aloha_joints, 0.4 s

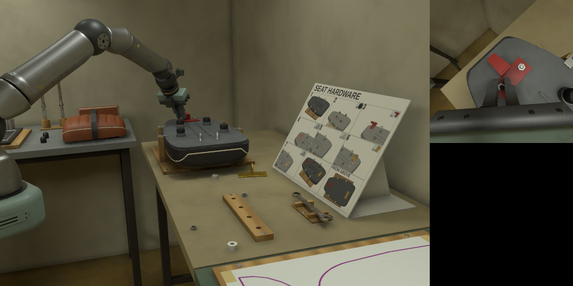R joints -1 54 18 62 -18 35 3, 807 153 125, 49 15 -86, 30 -95 1, 12. Torso joints 508. Base. Camera -273 -1050 418, 70 67 -25, 68 -73 -4
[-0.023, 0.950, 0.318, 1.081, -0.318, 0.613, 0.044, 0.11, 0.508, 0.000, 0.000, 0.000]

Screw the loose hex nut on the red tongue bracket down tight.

[-0.279, 0.966, -0.024, 1.012, -0.367, 0.714, 0.732, 0.00, 0.508, 0.000, 0.000, 0.000]
